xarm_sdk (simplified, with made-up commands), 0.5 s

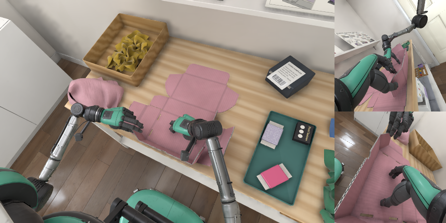R 476 -12 17, 2 1 -100, 17 99 1, 79, tips 15 -1 125, 24 95 125, 6 92 125, -10 40 66, -21 39 60. L 406 159 76, 16 -60 -78, -20 75 -62, 47, tips 16 -16 125, 23 -77 125, 6 -77 125, -10 -40 66, -21 -39 59. Base. Camera 273 -211 776, 31 36 -88, 46 -87 -19
right.set_servo_cartesian([476.1, -12.5, 16.9, 179.3, 0.9, 170.5])
right.set_gripper_position(702)
right.move_thumb(15.2, -0.9, 124.7)
right.move_index(23.9, 94.8, 124.8)
right.move_middle(6.4, 91.9, 125.4)
right.move_ring(-9.7, 40.3, 66.1)
right.move_little(-21.2, 39.0, 59.7)
left.set_servo_cartesian([405.6, 158.5, 76.5, -141.3, 0.1, -164.9])
left.set_gripper_position(414)
left.move_thumb(15.8, -15.6, 124.6)
left.move_index(23.4, -77.4, 125.4)
left.move_middle(6.2, -77.4, 125.5)
left.move_ring(-9.6, -40.4, 66.2)
left.move_little(-20.9, -39.2, 59.4)
base.move(0.0, 0.0, 0.0)

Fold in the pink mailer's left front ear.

right.set_servo_cartesian([475.3, -13.7, 3.1, 179.8, 0.2, 170.6])
right.set_gripper_position(753)
right.move_thumb(15.2, 0.1, 124.8)
right.move_index(23.8, 94.9, 124.8)
right.move_middle(6.4, 105.9, 125.4)
right.move_ring(-10.1, 40.6, 65.6)
right.move_little(-20.4, 39.0, 59.1)
left.set_servo_cartesian([431.3, 103.7, 77.3, -149.0, 0.1, -176.4])
left.set_gripper_position(236)
left.move_thumb(15.6, -31.6, 121.5)
left.move_index(23.4, -69.8, 124.4)
left.move_middle(6.1, -69.8, 123.3)
left.move_ring(-9.6, -40.4, 63.2)
left.move_little(-20.9, -39.2, 56.4)
base.move(0.1, 0.0, 0.0)
